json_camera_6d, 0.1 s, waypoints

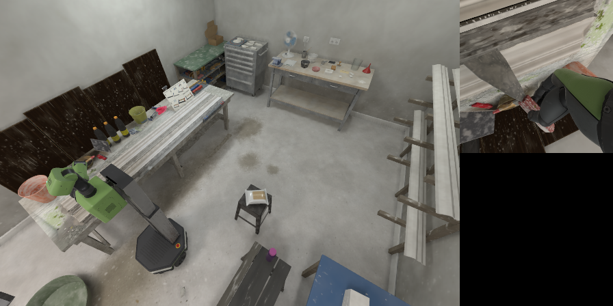R -1389 260 1798, -30 -70 65, -62 66 42, 15, tips 16 33 124, 21 63 125, 4 63 125, -12 56 120. Base. Camera 2388, -4 -64 -76
{"arm": {"position": [-1.389, 0.260, 1.798], "rotation": [0.724, 0.278, 0.632, -0.622, 0.660, 0.422], "gripper": 0.015, "thumb": [0.016, 0.033, 0.124], "index": [0.021, 0.063, 0.125], "middle": [0.004, 0.063, 0.125], "ring": [-0.012, 0.056, 0.120]}, "base": [0.000, 0.000, 0.000]}

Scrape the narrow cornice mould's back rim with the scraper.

{"arm": {"position": [-1.440, 0.293, 1.759], "rotation": [0.566, 0.526, 0.635, -0.794, 0.556, 0.247], "gripper": 0.001, "thumb": [0.017, 0.052, 0.117], "index": [0.020, 0.051, 0.122], "middle": [0.005, 0.054, 0.121], "ring": [-0.012, 0.056, 0.120]}, "base": [0.000, 0.000, 0.000]}
